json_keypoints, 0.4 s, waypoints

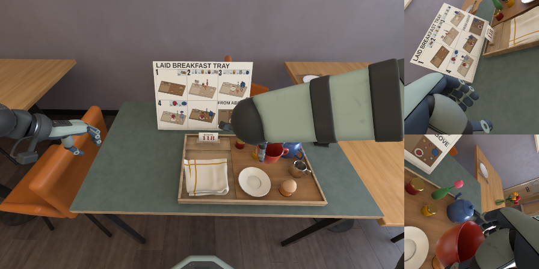R 416 -183 222, -13 -16 -98, 78 -63 0, 61, tips 13 1 105, 18 73 106, 4 74 106, -11 70 102. L 435 332 205, 0 -1 -100, -77 64 -1, 33, tips 13 -16 104, 18 -62 105, 3 -63 105, -10 -63 102. Base. Head 0 49. Camera 132 2 608, 66 0 -75, 0 -100 0
{"right": {"points": [431.5, -163.7, 339.2, 384.9, -157.3, 221.8, 447.6, -207.8, 221.7], "thumb": [13.0, 0.7, 105.0], "index": [17.8, 73.5, 105.9], "middle": [3.6, 74.3, 105.6], "ring": [-10.6, 70.2, 101.9]}, "left": {"points": [434.5, 333.1, 324.6, 414.2, 348.9, 204.3, 455.3, 314.8, 204.8], "thumb": [12.8, -16.3, 104.1], "index": [18.2, -62.1, 105.1], "middle": [3.0, -62.5, 105.0], "ring": [-10.4, -62.7, 102.4]}, "base": [0.0, 0.0, 0.000], "head": [-0.001, 0.851]}

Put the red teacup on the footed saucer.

{"right": {"points": [430.4, -169.2, 235.8, 389.8, -167.1, 118.1, 441.0, -209.6, 118.5], "thumb": [12.6, 17.4, 106.3], "index": [16.9, 63.5, 105.1], "middle": [3.2, 67.7, 104.3], "ring": [-9.6, 66.7, 102.3]}, "left": {"points": [434.3, 333.5, 324.4, 413.8, 349.3, 204.2, 455.4, 314.9, 204.7], "thumb": [12.9, -16.1, 104.1], "index": [18.1, -62.0, 105.1], "middle": [3.5, -63.3, 105.3], "ring": [-10.4, -63.0, 102.3]}, "base": [0.3, -0.2, 0.000]}
